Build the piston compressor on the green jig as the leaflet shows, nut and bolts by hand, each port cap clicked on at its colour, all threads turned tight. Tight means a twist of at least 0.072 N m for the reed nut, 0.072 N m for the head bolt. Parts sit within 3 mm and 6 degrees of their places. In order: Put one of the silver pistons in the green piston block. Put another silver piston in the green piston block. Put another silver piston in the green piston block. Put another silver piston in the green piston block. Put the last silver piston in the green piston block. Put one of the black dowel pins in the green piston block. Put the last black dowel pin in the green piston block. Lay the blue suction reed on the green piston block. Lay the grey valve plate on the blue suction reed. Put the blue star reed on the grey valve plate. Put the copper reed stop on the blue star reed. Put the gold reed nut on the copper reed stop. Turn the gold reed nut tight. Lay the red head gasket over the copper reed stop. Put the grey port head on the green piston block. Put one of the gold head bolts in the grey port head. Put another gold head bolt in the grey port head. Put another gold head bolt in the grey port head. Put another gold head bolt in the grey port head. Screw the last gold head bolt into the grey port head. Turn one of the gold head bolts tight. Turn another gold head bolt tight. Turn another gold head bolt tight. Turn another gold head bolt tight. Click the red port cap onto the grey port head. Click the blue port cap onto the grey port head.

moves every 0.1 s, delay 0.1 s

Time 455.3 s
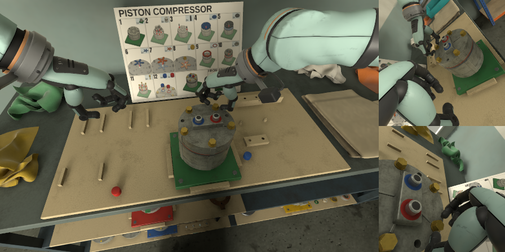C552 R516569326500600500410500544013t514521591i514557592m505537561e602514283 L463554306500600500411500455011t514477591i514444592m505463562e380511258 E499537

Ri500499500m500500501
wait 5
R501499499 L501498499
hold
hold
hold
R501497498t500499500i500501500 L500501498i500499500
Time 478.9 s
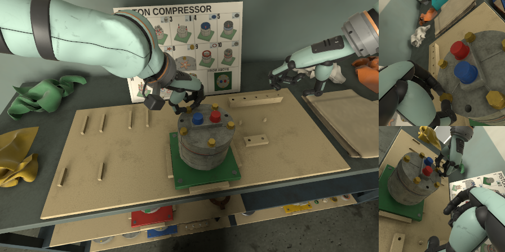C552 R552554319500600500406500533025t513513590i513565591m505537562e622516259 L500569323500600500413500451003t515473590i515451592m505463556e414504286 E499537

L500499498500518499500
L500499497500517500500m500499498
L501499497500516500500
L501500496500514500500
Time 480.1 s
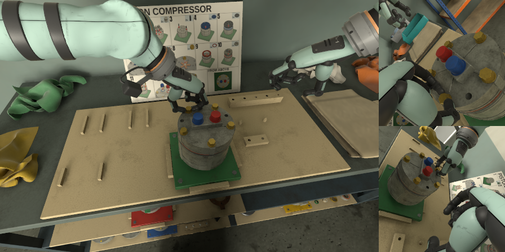C552 R552554319500600500406500533025t513513590i513565591m505537562e622516259 L501569323500600500401500489006t518474590i515449593m505462553e412517291 E499537

Lt499501500i499497500m500501502
Lt498499500i500498499m500501505
Lt497499500m500501506
Lm500500505
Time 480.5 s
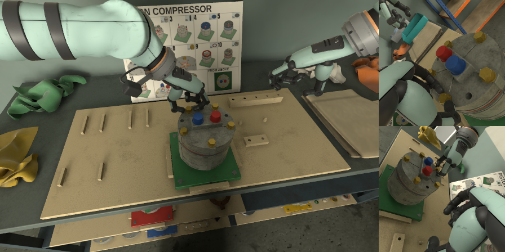C552 R552554319500600500406500533025t513513590i513565591m505537562e622516259 L501569323500600500401500489009t517476590i515446592m505463556e412517291 E499537

Lm500500504
Lm500500503
L498497499t499503500i500497500
L494489496500499500500t498508500i499492500
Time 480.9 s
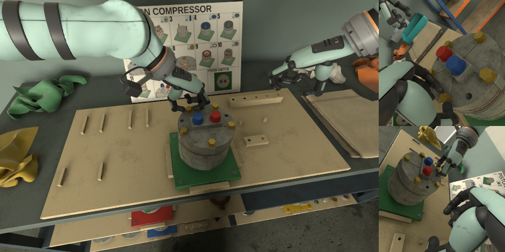C552 R552554319500600500406500533025t513513590i513565591m505537562e622516259 L501569323500600500401500489009t515476590i515446592m505464561e412517291 E499537

L487481493500497500500t498510501i498489500m500500501
L473481487500493500500t499509501
R499498498 L460483480500489500500t499505500e465485471
L454485478500487500500e462485464
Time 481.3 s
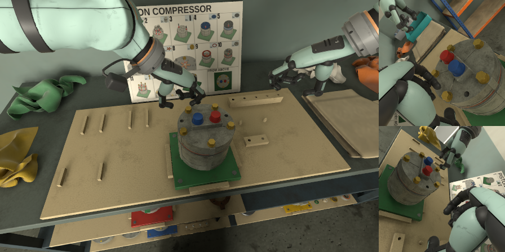C552 R552554319500600499406500533025t513513590i513565591m505537562e622516259 L492563319500600500402500481024t513486591i513435592m505464562e401511282 E499537

L454485478499487500500
L455485478499488501500
L457486479499489501500
L465488483499490501500
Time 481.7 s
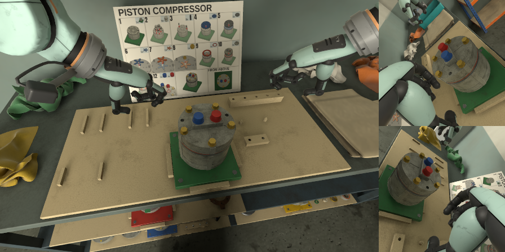C552 R552553319500600500406500533025t513513590i513565591m505537562e622516259 L472556310501600501407501463026t513487591i513434592m505464562e385508264 E499537

L475491488499493501500
L487495493
L496497497500499500500
hold
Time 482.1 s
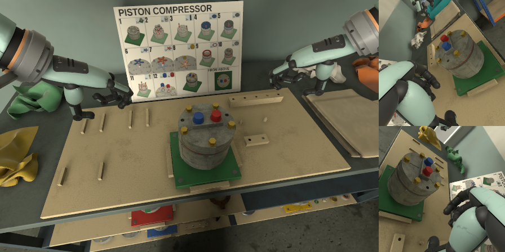C552 R552553319500600500406500533025t513513590i513565591m505537562e622516259 L463553306501600500411501455026t513487591i513434592m505464562e380509257 E499537

hold
L500499499
hold
hold
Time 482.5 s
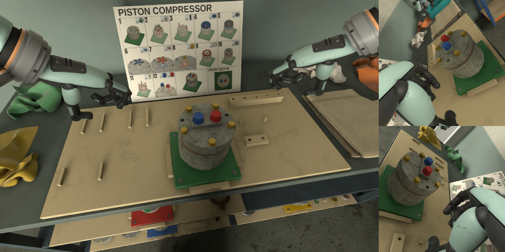C552 R552553319500600500406500533025t513513590i513565591m505537562e622516259 L463553305501600500411501455026t513487591i513434592m505464562e380509256 E499537

hold
hold
hold
hold
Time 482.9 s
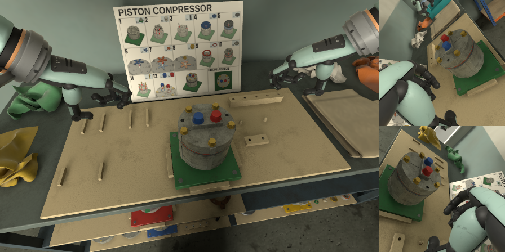C552 R552553319500600500406500533025t513513590i513565591m505537562e622516259 L463553305501600500411501455026t513487591i513434592m505464562e380509256 E499537

done
